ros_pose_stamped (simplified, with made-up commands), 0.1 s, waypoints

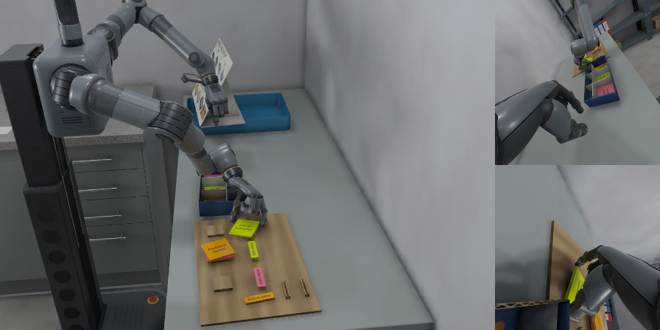R 541 -241 29, -17 -51 -84, 84 -52 15, 59, tips 15 -6 123, 28 95 125, 6 44 75, -13 40 67. L 463 232 171, 4 -8 -100, -38 92 -9, 10, tips 17 -28 124, 25 -65 125, 6 -44 75, -13 -40 67. Base. Camera 453 -1511 909, 6 88 -47, 100 -9 -3
right_pose: {position: {x: 0.5406, y: -0.2414, z: 0.0293}, orientation: {x: 0.848, y: 0.450, z: -0.201, w: 0.194}}
right_gripper: {position: 0.0586}
right_thumb: {thumb_x: 0.0152, thumb_y: -0.0056, thumb_z: 0.1232}
right_index: {index_x: 0.0280, index_y: 0.0950, index_z: 0.1252}
right_middle: {middle_x: 0.0056, middle_y: 0.0439, middle_z: 0.0750}
right_ring: {ring_x: -0.0131, ring_y: 0.0404, ring_z: 0.0668}
left_pose: {position: {x: 0.4635, y: 0.2321, z: 0.1714}, orientation: {x: -0.196, y: 0.980, z: -0.042, w: 0.010}}
left_gripper: {position: 0.0095}
left_thumb: {thumb_x: 0.0170, thumb_y: -0.0280, thumb_z: 0.1237}
left_index: {index_x: 0.0251, index_y: -0.0645, index_z: 0.1247}
left_middle: {middle_x: 0.0056, middle_y: -0.0436, middle_z: 0.0753}
left_ring: {ring_x: -0.0131, ring_y: -0.0398, ring_z: 0.0668}
base: {forward: 0.0000, left: 0.0000, turn_left: 0.000}

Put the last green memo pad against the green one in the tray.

right_pose: {position: {x: 0.5409, y: -0.2422, z: 0.0282}, orientation: {x: 0.848, y: 0.450, z: -0.200, w: 0.197}}
right_gripper: {position: 0.0377}
right_thumb: {thumb_x: 0.0171, thumb_y: 0.0010, thumb_z: 0.1240}
right_index: {index_x: 0.0278, index_y: 0.0882, index_z: 0.1251}
right_middle: {middle_x: 0.0056, middle_y: 0.0442, middle_z: 0.0747}
right_ring: {ring_x: -0.0131, ring_y: 0.0404, ring_z: 0.0669}
left_pose: {position: {x: 0.4636, y: 0.2320, z: 0.1712}, orientation: {x: -0.201, y: 0.979, z: -0.040, w: 0.009}}
left_gripper: {position: 0.0099}
left_thumb: {thumb_x: 0.0171, thumb_y: -0.0282, thumb_z: 0.1237}
left_index: {index_x: 0.0253, index_y: -0.0641, index_z: 0.1249}
left_middle: {middle_x: 0.0056, middle_y: -0.0440, middle_z: 0.0758}
left_ring: {ring_x: -0.0134, ring_y: -0.0410, ring_z: 0.0656}
base: {forward: 0.0000, left: -0.0001, turn_left: -0.001}
